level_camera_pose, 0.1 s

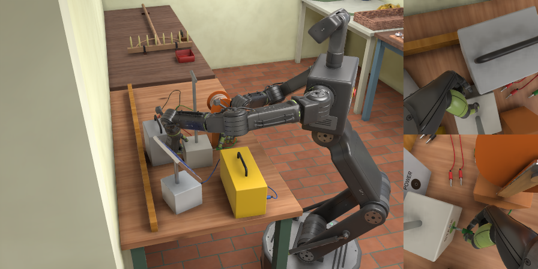R 50 1014 1519, -35 68 -64, -13 64 75, 1, tips 17 35 125, 16 58 126, 7 45 63, -10 43 56, -22 42 51. L -116 969 1476, 54 59 60, 60 -77 21, 16, tips 16 -25 125, 15 -69 125, 6 -44 75, -10 -40 66, -21 -39 60. Base. Camera 1891, -2 53 85, 100 3 0
R512754630465568436487564575001t500500500i500500500m500500500r500500500l500500500 L471742619554559560560423521016t500500500i500500500m500500500r500500500l500500500 B500500500

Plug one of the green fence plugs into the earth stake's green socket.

R510754629465568436487564575000t501510497i501490497r499500499 L472742619554559560560423521017t500501499m500501500r500500501l501500500
